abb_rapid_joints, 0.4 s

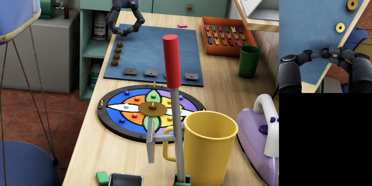R joints 116 2 -114 120 -58 12 -2, 519 151 877, -1 0 -100, -88 -47 0, 19, tips 0 -23 158, 15 19 160, -15 19 160. Torso joints 612. Base. Camera 869 -1579 1522, -14 88 -46, 98 19 7
MoveAbsJ [115.6,1.8,-113.5,120.0,-58.1,11.6,-1.9], vmax, fine, tool0;
g_MoveTo 19.2;
Set_thumb [0.0,-22.8,158.5];
Set_index [15.2,18.8,160.1];
Set_middle [-15.2,19.1,160.3];
Set_torso [612.3];
Set_base [0.0,0.0,0.0];

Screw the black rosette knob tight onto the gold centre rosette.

MoveAbsJ [119.2,8.6,-115.0,122.8,-57.7,14.0,-16.6], vmax, fine, tool0;
g_MoveTo 4.2;
Set_thumb [0.0,-17.4,156.2];
Set_index [15.2,13.4,157.6];
Set_middle [-15.2,14.6,158.9];
